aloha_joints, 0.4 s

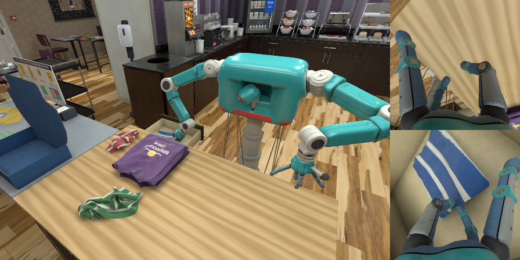R joints 17 69 -91 109 -164 79 173, 136 -529 696, -1 -62 -79, 2 79 -62, 0, tips 0 -5 122, 95 0 110, 0 9 123, -95 0 110. L joints 61 67 -65 111 -97 84 68, 422 293 959, 0 0 -100, 98 19 0, 33, tips 0 23 123, 91 0 113, 0 -23 123, -96 0 108. Torso joints 508. Base. Camera 1112 249 1590, -71 -44 -55, -51 86 -2
[1.070, 1.161, -1.132, 1.943, -1.694, 1.465, 1.187, 0.26, 0.000, 0.023, 0.123, 0.091, 0.000, 0.113, 0.000, -0.023, 0.123, -0.096, 0.000, 0.108, 0.302, 1.213, -1.588, 1.907, -2.861, 1.378, 3.016, 0.00, 0.000, -0.005, 0.122, 0.095, 0.000, 0.110, 0.000, 0.009, 0.123, -0.095, 0.000, 0.110, 0.508, 0.000, 0.000, 0.000]

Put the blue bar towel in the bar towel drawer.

[1.070, 1.161, -1.132, 1.943, -1.694, 1.465, 1.186, 0.25, 0.000, 0.023, 0.123, 0.095, 0.000, 0.110, 0.000, -0.023, 0.123, -0.096, 0.000, 0.108, 0.301, 1.171, -1.586, 1.881, -2.854, 1.413, 3.019, 0.00, 0.000, 0.000, 0.120, 0.097, 0.000, 0.108, 0.000, 0.000, 0.118, -0.096, 0.000, 0.108, 0.508, 0.000, 0.000, -0.001]
